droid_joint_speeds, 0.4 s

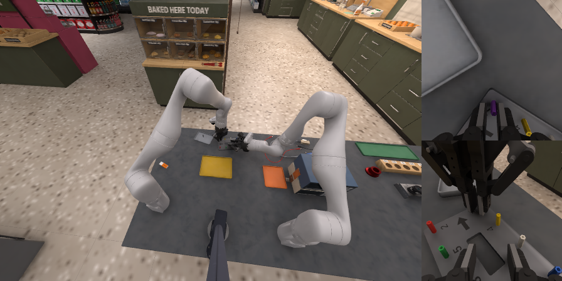R joints 4 61 -12 116 56 -49 3, 539 2 27, 33 80 -50, 92 -39 0, 34. L joints 32 50 12 85 -12 47 -65, 554 95 34, 0 0 -100, 75 -66 0, 11. Camera -87 17 820, 61 14 -78, 22 -98 0

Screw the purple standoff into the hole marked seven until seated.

[0.00, 0.00, 0.00, 0.00, 0.00, 0.00, 0.00, 0.60, 0.07, 0.02, 0.18, -0.02, -0.18, 0.05, -0.71, 0.87]
